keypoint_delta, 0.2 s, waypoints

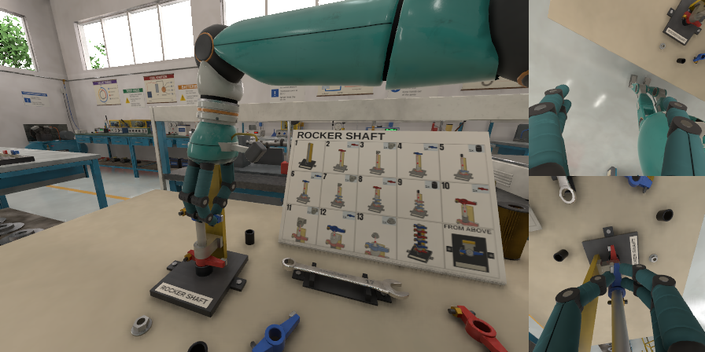R -89 145 306, -13 99 0, -44 -6 -90, 5, tips 0 -11 144, 12 10 146, -12 12 146. L -366 -60 102, -1 100 0, 100 1 7, 126, tips 0 75 145, 12 -74 147, -12 -74 147. Base. Head 5 15. Camera 283, 0 26 97, 100 0 0

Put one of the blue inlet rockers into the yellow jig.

R500527503496499494503500502t500528483i500478488m500477488 L500500500 B500500500
